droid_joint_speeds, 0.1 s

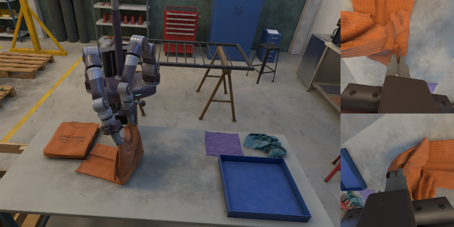R joints 1 25 29 79 31 32 10, 573 -141 1130, 32 26 -91, -52 -76 -40, 2. L joints -37 23 22 92 -11 42 -81, 408 -38 1115, 9 9 -99, -80 60 -2, 4. Torso joints 860. Base. Camera 1458 -247 1952, -75 32 -58, 36 93 5

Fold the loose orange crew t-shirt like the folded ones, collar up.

[0.00, 0.00, 0.00, 0.00, 0.00, 0.00, 0.00, 0.95, 0.03, -0.02, -0.01, 0.01, 0.01, 0.02, -0.04, 0.94, 0.000, 0.000, 0.000, 0.00]
